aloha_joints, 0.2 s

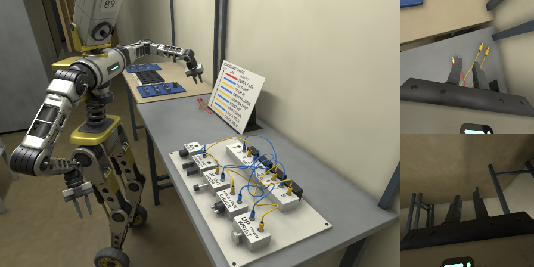R joints -8 59 -96 111 -33 -86 158, 45 -347 705, 38 -44 -81, 76 65 0, 26. L joints 94 87 -100 101 60 -76 -70, 419 557 1011, 25 42 -88, 97 -4 25, 24. Torso joints 474. Base. Camera 603 -1008 1491, -10 87 -49, 99 11 0
[1.635, 1.519, -1.751, 1.757, 1.055, -1.328, -1.221, 0.22, -0.145, 1.036, -1.680, 1.937, -0.570, -1.502, 2.765, 0.23, 0.474, 0.000, 0.000, 0.000]

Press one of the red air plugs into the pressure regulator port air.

[1.593, 1.453, -1.773, 1.665, 0.963, -1.249, -1.318, 0.22, -0.145, 1.035, -1.680, 1.937, -0.570, -1.502, 2.765, 0.23, 0.474, 0.000, 0.000, 0.000]
